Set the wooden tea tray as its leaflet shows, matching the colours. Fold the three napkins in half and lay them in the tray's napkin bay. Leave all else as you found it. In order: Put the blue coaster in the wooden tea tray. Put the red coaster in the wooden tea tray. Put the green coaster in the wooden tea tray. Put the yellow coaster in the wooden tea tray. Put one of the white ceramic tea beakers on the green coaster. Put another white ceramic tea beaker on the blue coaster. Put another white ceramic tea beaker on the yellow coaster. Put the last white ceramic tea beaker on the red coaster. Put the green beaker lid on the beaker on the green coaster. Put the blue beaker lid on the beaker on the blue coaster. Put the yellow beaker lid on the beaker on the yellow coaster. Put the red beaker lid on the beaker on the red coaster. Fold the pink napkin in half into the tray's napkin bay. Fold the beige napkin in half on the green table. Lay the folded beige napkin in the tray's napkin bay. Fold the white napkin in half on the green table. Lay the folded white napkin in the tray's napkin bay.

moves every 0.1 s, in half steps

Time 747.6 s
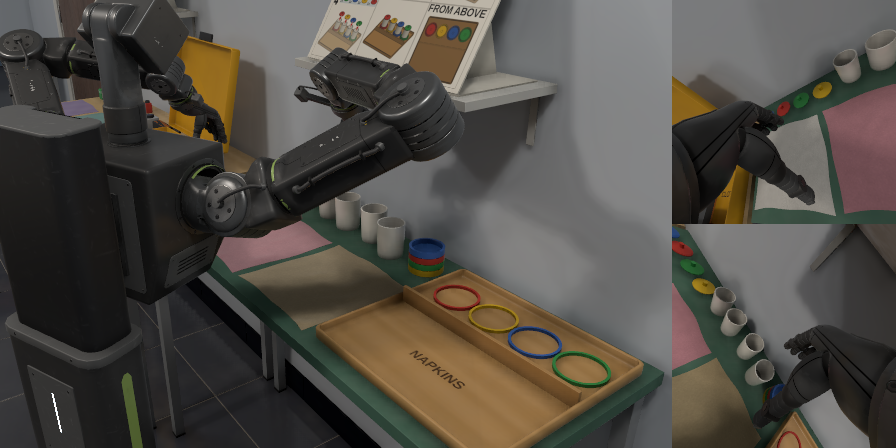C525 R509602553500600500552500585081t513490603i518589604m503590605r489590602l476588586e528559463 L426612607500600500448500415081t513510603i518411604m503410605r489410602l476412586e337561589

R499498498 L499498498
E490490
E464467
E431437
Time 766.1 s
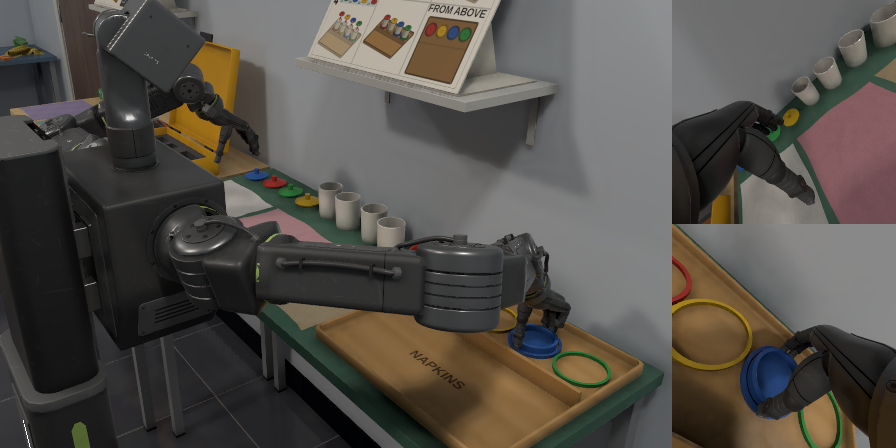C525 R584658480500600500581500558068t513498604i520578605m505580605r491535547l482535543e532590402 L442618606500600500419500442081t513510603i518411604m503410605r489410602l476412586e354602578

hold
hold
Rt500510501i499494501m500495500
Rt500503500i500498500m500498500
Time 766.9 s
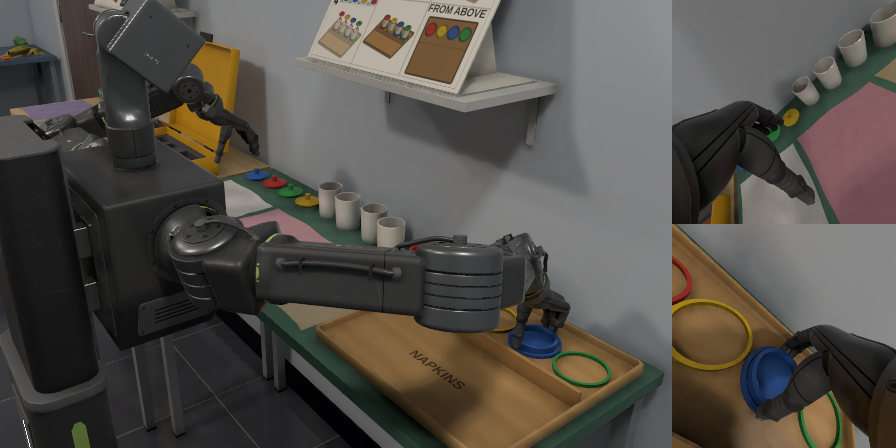C525 R584658480500600500581500558072t513496604i521580605m505581605r491535547l482535543e532590402 L442618606500600500419500442081t513510603i518411604m503410605r489410602l476412586e354602578

Rt500495500i500507500m500506500r500500501l500500501
Rt500494499m500508500r500500503l500499503
Ri499506499r500499503
Rr500499506l501499504
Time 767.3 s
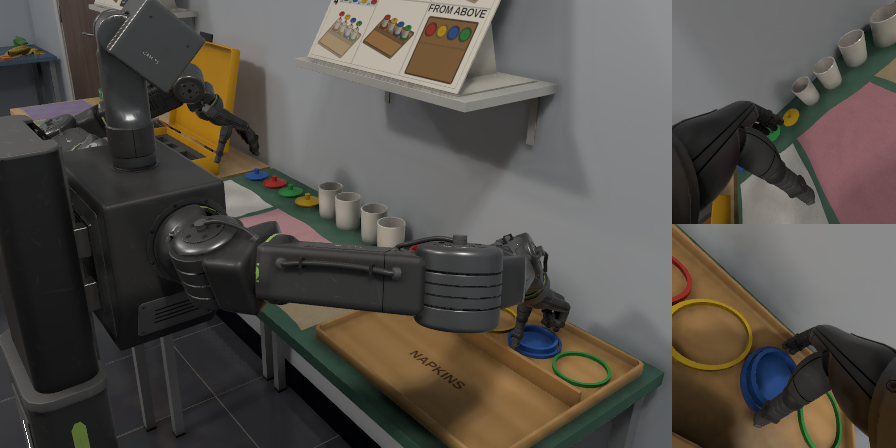C525 R584658480500600500581500558081t513490603i520588605m505589605r491535550l482534545e532590402 L442618606500600500419500442081t513510603i518411604m503410605r489410602l476412586e354602578

Rl501499503
Rl501499503
Rr500500502
Rl500500502
Rl500500501
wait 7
R500490500
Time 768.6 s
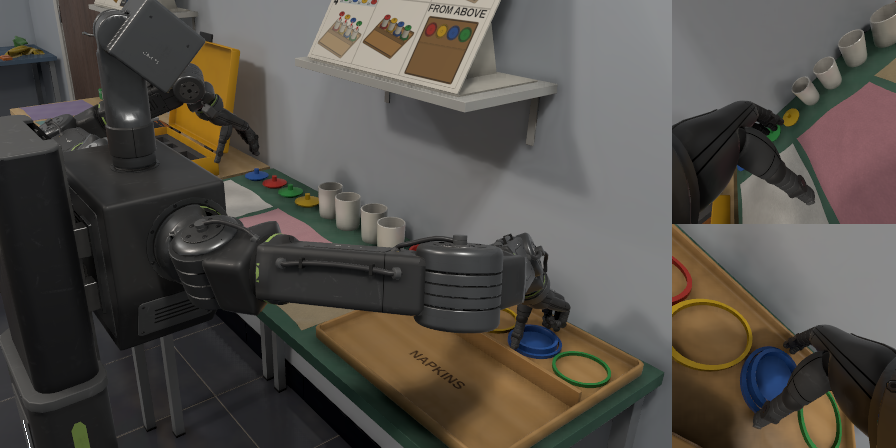C525 R584658480500600500581500558081t513490603i520589604m505590605r491534555l482533550e532590402 L442618606500600500419500442081t513510603i518411604m503410605r489410602l476412586e354602578

R500478500
R498460499
R498446499
R496442505
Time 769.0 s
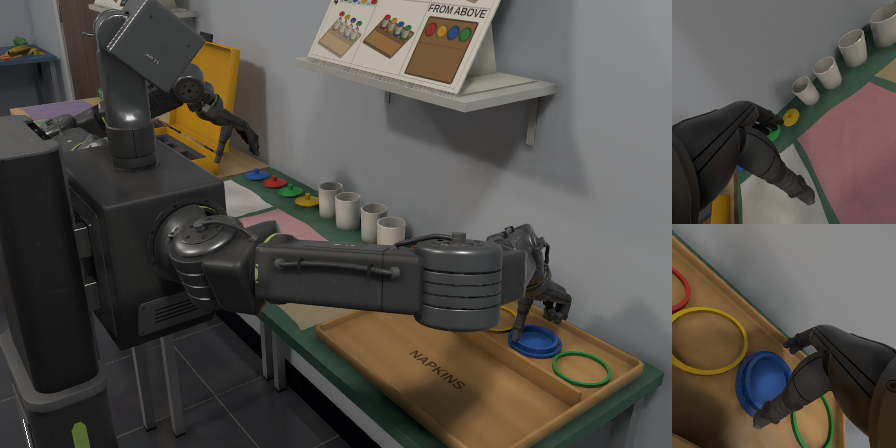C525 R584654481500600500581499558081t513489603i520589604m505590605r491534555l482533550e532589402 L442618606500600500419500442081t513510603i518411604m503410605r489410602l476412586e354602578

R491446516499500502500
R478458536
R465470559
R456482581
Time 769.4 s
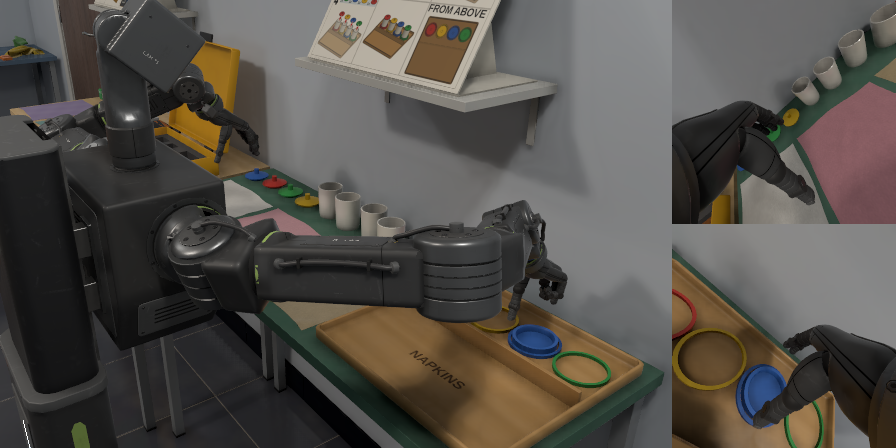C525 R581646485500600500581500558081t513489603i520589604m505590605r491534555l482533550e532586404 L442618606500600500419500442081t513510603i518411604m503410605r489410602l476412586e354602578

R448490593e518482569
R445492600e517480580
R442494603e515482585
R442494603e513484591
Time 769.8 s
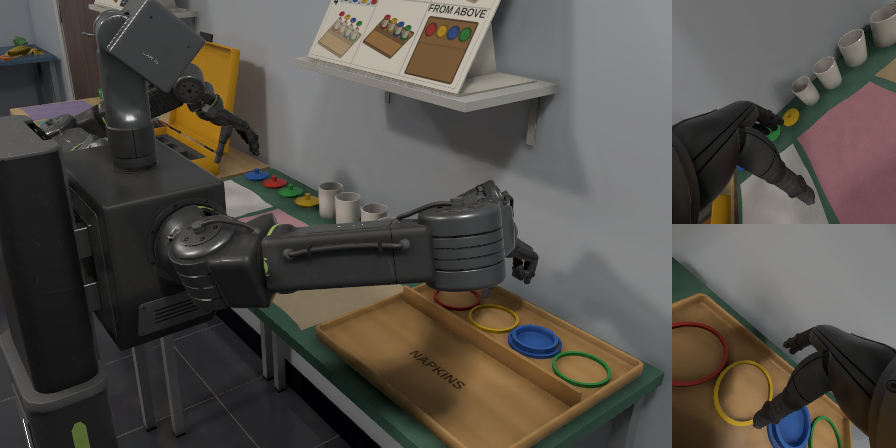C525 R573644501500600500581501558081t513489603i520589604m505590605r491534555l482533550e535583416 L442618606500600500419500442081t513510603i518411604m503410605r489410602l476412586e354602578

R440496602
R442496603
R442496603
R441494605e495494601
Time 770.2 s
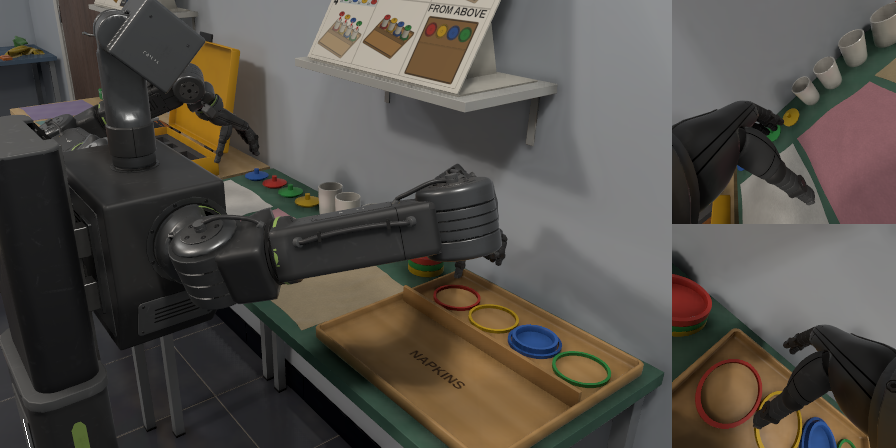C525 R564644518499600499581501558081t513489603i520589604m505590605r491534555l482533550e536582430 L442618606500600500419500442081t513510603i518411604m503410605r489410602l476412586e354602578

R441494605e489494604
R439494604e484496606
R442496603e479500602
R443496600e475502598
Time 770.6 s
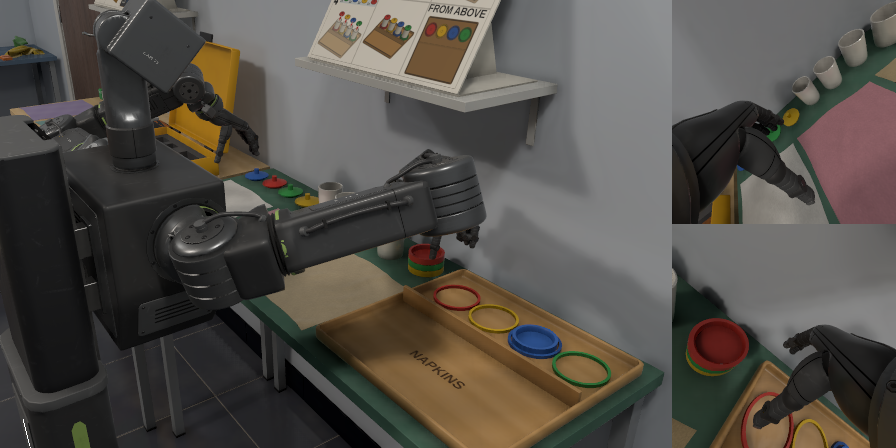C525 R555643535499600499581501558081t513489603i520589604m505590605r491534555l482533550e534581447 L442619606500600500419500442081t513510603i518411604m503410605r489410602l476412586e354602578

R446498592
R456502577
R466508557
R479518532
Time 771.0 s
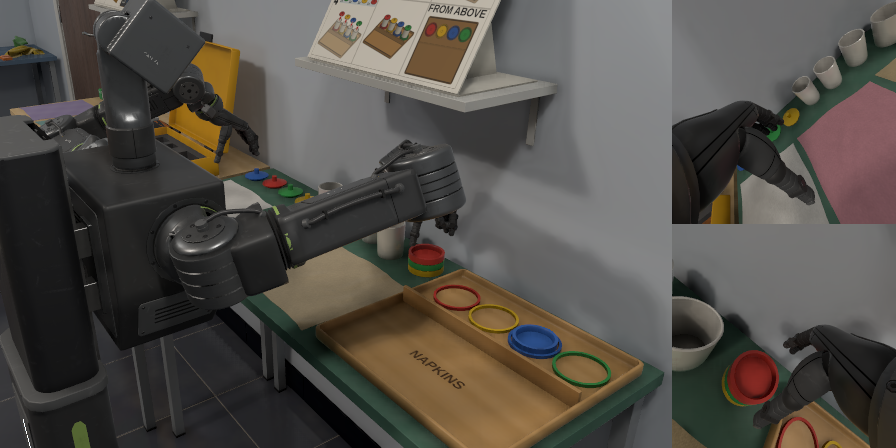C525 R547643549499600499581501558081t513489603i520589604m505590605r491534555l482533550e530582460 L442619606500600500419500442081t513510603i518411604m503410605r489410602l476412586e354602578

R489524515
hold
hold
R499504497
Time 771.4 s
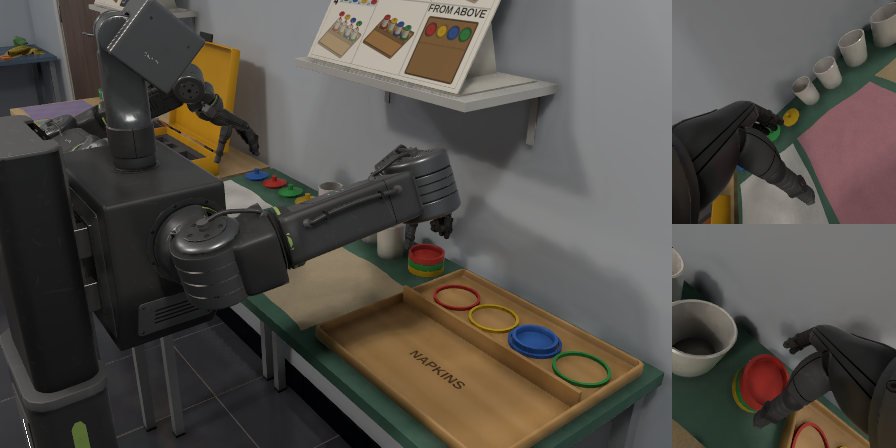C525 R546646551500600500581501558081t513489603i520589604m505590605r491534555l482533550e530584463 L442618606500600500419500442081t513510603i518411604m503410605r489410602l476412586e354602578

hold
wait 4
R500498496
hold
hold
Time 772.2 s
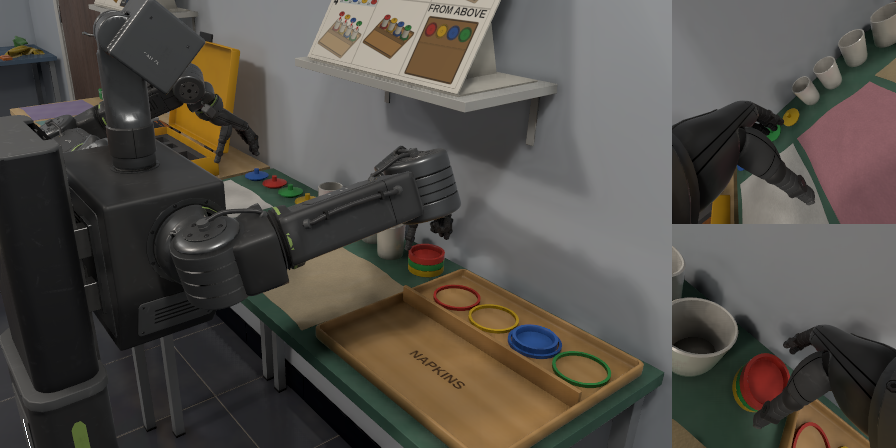C525 R546647551500600500581500558081t513489603i520589604m505590605r491534555l482533550e530584462 L442619606500600500419500442081t513510603i518411604m503410605r489410602l476412586e354602578

hold
R502506496
R502514496
R502520496501498498500
R501524498
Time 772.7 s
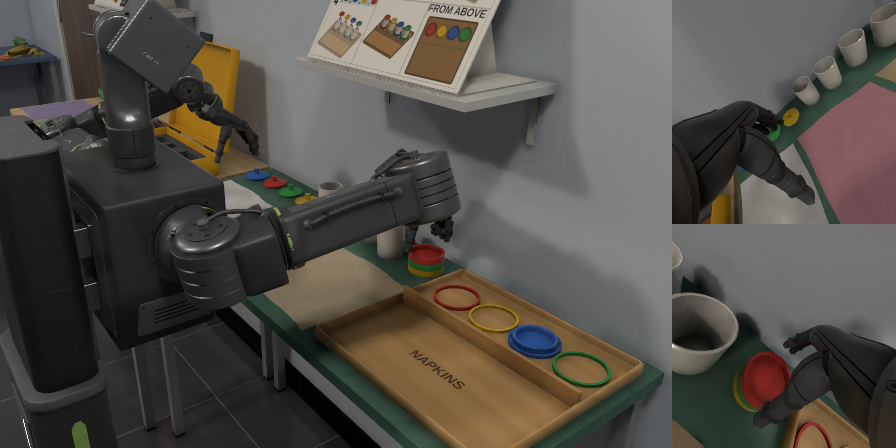C525 R546649550500600500581500559081t513489603i520589604m505590605r491534555l482533550e530585462 L442619606500600500419500442081t513510603i518411604m503410605r489410602l476412586e354602578

R499524497
R499524497
hold
hold
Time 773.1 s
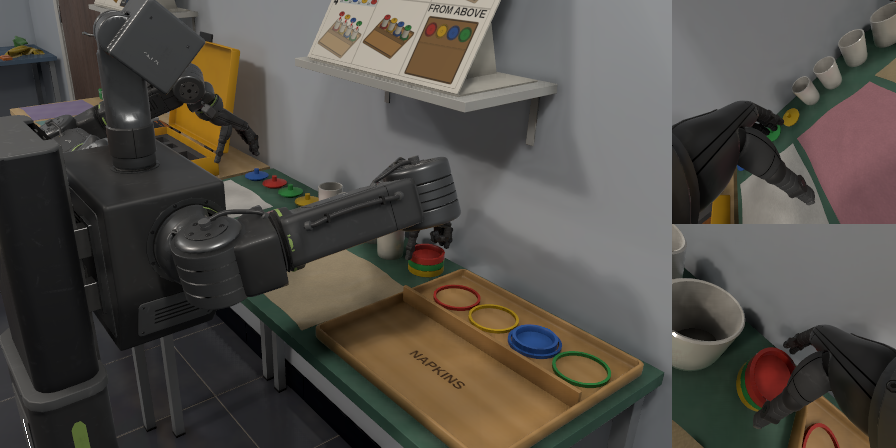C525 R546652550500600500581500559081t513489603i520589604m505590605r491534555l482533550e530587463 L442619606500600500419500442081t513510603i518411604m503410605r489410602l476412586e354602578

R499502497
hold
hold
hold
Rt500510501i500495501m500495500
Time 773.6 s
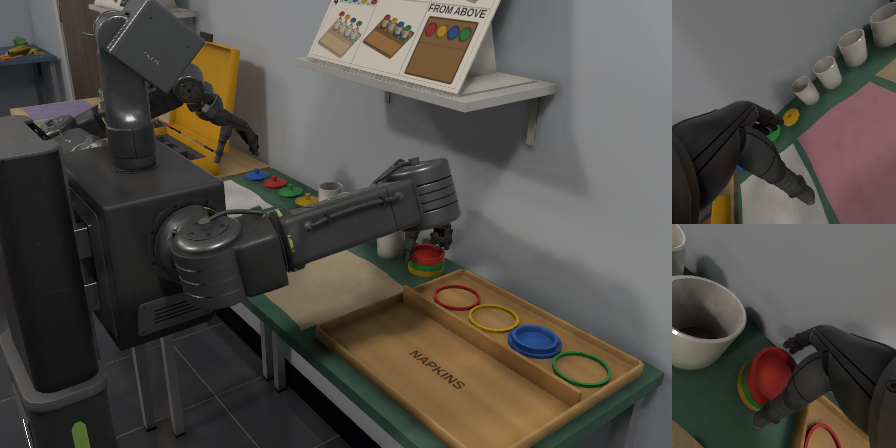C525 R546653550500600500581500559081t513490603i520589604m505590605r491534555l482533550e530587463 L442619606500600500419500442081t513510603i518411604m503410605r489410602l476412586e354602578

hold
Ri500495501m500495500
Rt500506500i500499499m500495500
Rt500501501i500505499m500495500
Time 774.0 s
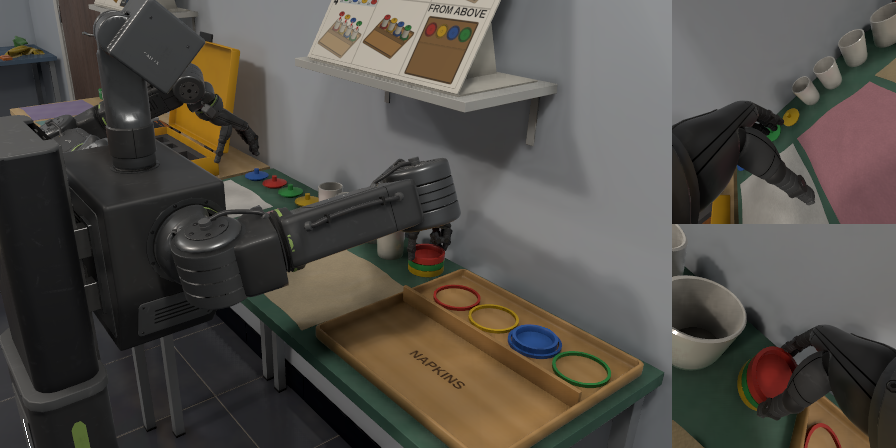C525 R546653550500600500581500559072t513499604i519583606m505583605r491534555l482533550e530587463 L442619606500600500419500442081t513510603i518411604m503410605r489410602l476412586e354602578

Rm500495500
Rm500499500
Rt500508501i500501500m500499500
Rt500513500i500497501m500497500r500500498l500500498
